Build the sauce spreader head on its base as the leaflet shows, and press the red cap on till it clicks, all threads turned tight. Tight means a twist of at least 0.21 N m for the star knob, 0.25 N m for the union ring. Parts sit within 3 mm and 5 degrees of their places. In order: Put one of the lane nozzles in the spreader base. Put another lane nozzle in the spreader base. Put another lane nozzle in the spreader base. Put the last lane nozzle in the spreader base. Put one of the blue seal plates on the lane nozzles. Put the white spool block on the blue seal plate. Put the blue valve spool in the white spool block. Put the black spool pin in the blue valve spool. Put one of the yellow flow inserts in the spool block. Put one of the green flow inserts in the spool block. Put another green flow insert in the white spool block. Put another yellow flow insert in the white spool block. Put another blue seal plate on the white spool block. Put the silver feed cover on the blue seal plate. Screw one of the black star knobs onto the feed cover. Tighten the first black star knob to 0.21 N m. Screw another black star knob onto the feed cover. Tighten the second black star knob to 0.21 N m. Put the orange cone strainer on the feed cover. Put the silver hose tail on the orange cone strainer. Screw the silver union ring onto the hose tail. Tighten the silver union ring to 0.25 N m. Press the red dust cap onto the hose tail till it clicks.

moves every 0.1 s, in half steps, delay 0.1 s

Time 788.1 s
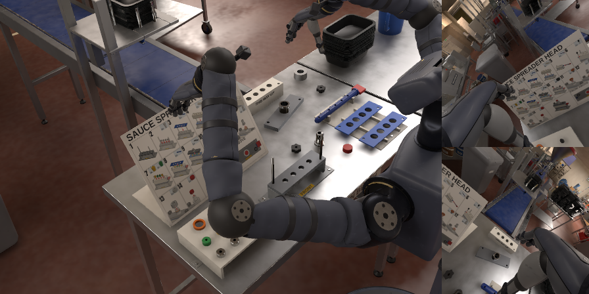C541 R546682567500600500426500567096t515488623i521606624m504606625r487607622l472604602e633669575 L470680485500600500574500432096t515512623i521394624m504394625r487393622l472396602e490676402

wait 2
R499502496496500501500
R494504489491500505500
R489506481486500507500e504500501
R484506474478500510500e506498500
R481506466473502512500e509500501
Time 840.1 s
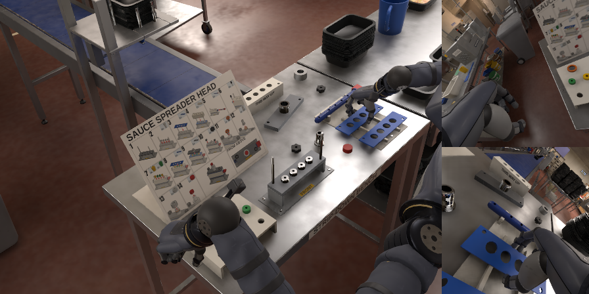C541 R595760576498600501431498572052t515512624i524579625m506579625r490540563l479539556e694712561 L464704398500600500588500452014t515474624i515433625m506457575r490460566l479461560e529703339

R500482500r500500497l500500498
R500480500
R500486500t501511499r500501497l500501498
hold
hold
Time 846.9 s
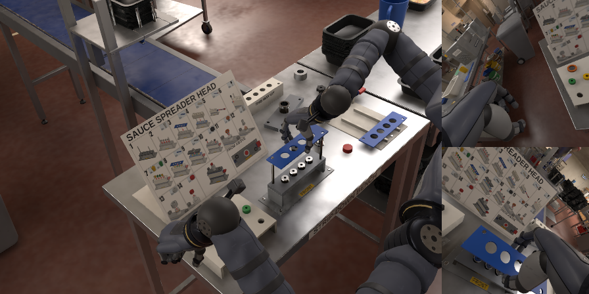C541 R534724504501600502431499572052t516512624i524579626m506578625r490543556l478542551e598671551 L464704398500600500588500452014t515474624i515433625m506457575r490460566l479461560e529703339

R500500500
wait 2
R500496500
R500492500500498500500t499511499
R500494500
R499498503
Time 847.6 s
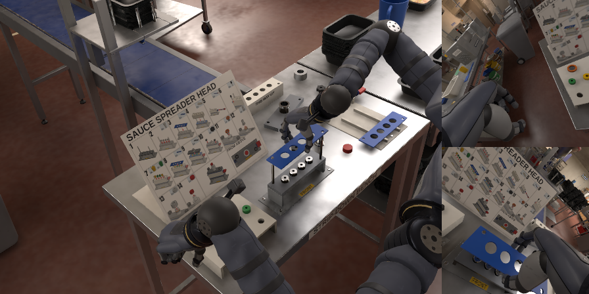C541 R533723504501600502431499572052t516512624i524579626m506578625r490543556l478542551e598671551 L464704398500600500588500452014t515474624i515433625m506457575r490460566l479461560e529703339

R498502501
R499502498
hold
R504500499
hold
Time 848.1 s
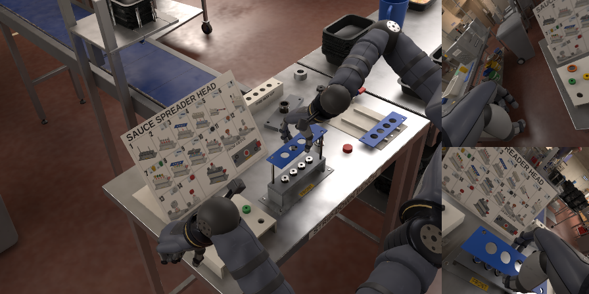C541 R533723504501600502430499572052t515512624i524579626m506578625r490543556l478542551e598671551 L464704398500600500588500452014t515474624i515433625m506457575r490460566l479461560e529703339

R503500501
hold
R501500502
R501502502
R500502500
hold
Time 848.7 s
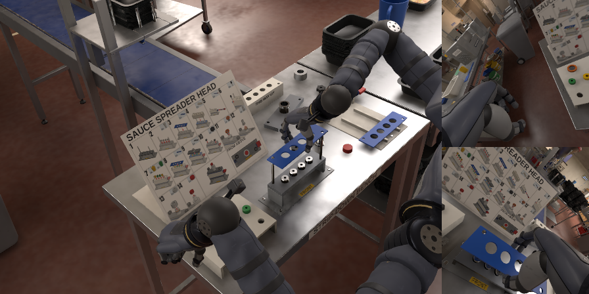C541 R534724505501600502430499572052t515512624i524579626m506578625r490543556l478542551e598672551 L464704398500600500588500452014t515474624i515433625m506457575r490460566l479461560e529703339

R500500500
R500500500
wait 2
R500496500
R500494500
hold
R500498500
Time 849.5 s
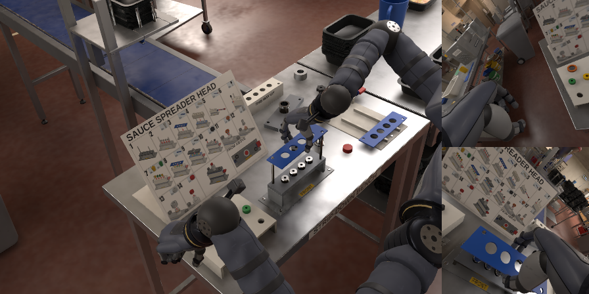C541 R533723505501600502430499572052t515512624i524579626m506578625r490543556l478542551e598671551 L464704398500600500588500452014t515474624i515433625m506457575r490460566l479461560e529703339

hold
R499500498
R501502497t501511499i499494499m501495499
hold
R504500499
R503500501
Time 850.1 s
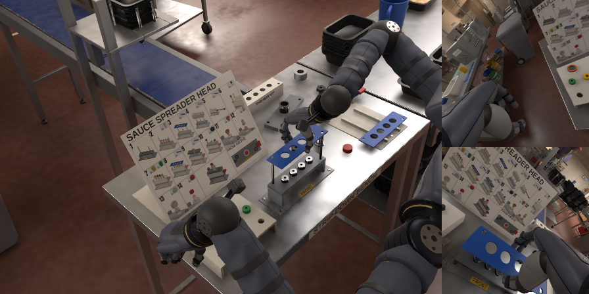C541 R533724504501600502430499572052t515512624i523578625m507578625r490543556l478542551e598672551 L464704398500600500588500452014t515474624i515433625m506457575r490460566l479461560e529703339

R501500504
hold
R500500500
R499502498
hold
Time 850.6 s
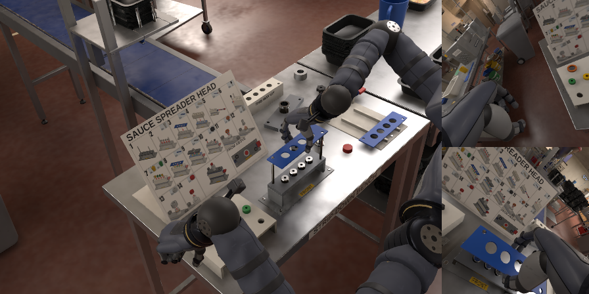C541 R534724505501600502430499572052t515512624i523578625m507578625r490543556l478542551e598672551 L464704398500600500588500452014t515474624i515433625m506457575r490460566l479461560e529703339

hold
hold
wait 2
R500502500500498500500
R500504500
R501506502
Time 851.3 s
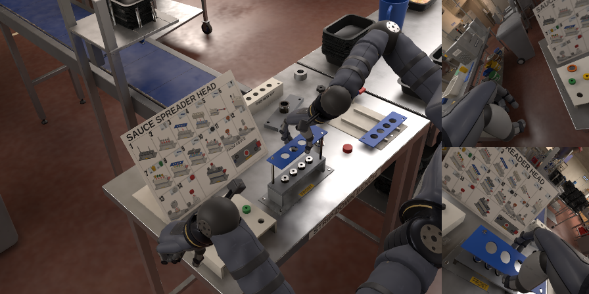C541 R533724504501600502430499571052t515512624i523578625m507578625r490543556l478542551e598672551 L464704398500600500588500452014t515474624i515433625m506457575r490460566l479461560e529703339

R501504502
R500502500
hold
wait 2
R500496500
R500494500
